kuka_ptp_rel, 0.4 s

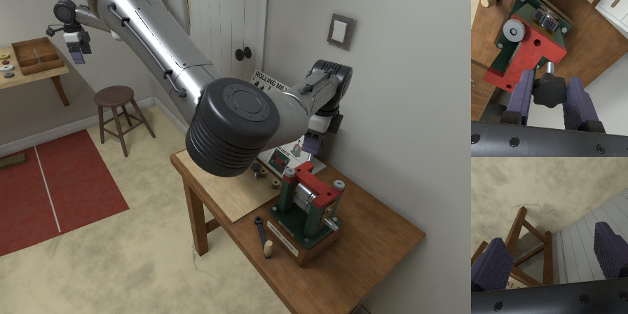R joints 2 30 4 111 32 -112 7, 392 -400 288, 0 0 -100, 0 -100 0, 94. L joints -51 57 -108 108 -66 -82 94, -375 307 318, 0 -1 -100, -59 -80 0, 36. Torso joints 597. Base. Camera -116 827 767, -9 -73 -67, -99 11 0

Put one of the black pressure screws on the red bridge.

R: PTP_REL {A1 0.02, A2 0.01, A3 0.02, A4 0.04, A5 0.03, A6 -0.06, A7 0.02}
L: PTP_REL {A1 0.63, A2 3.35, A3 -2.59, A4 -4.48, A5 -2.51, A6 0.94, A7 41.40}
L: GRIP(0.1)
